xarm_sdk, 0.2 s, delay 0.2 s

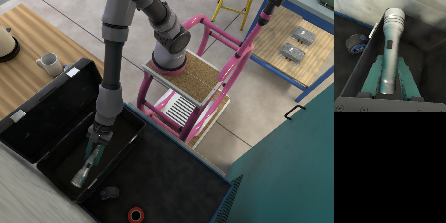R 846 5 1094, 65 11 -75, 27 -96 9, 29. Camera 913 326 2014, -40 -22 -89, -61 79 8
arm.set_servo_cartesian([845.6, 5.0, 1094.0, 172.9, -41.0, 20.5])
arm.set_gripper_position(312)

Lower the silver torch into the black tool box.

arm.set_servo_cartesian([853.3, -8.3, 1016.1, 178.6, -36.6, 13.8])
arm.set_gripper_position(209)
